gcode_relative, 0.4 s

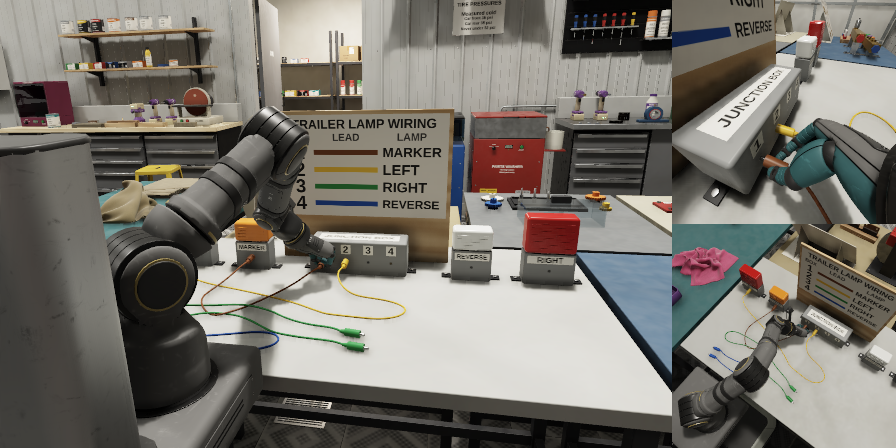R 616 -89 39, 61 17 -77, 0 -98 -21, 3, tips 13 28 104, 13 51 105, 6 37 54. Base. Camera -447 -358 463, 94 20 -29, 21 -98 -3

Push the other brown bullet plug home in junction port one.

G91 G1 X4.9 Y1.4 Z0.8 A0.0 B0.0 C0.0 S0.0
M100 (thumb) 2.5 16.0 -8.2
M100 (index) 3.5 -15.2 -9.1
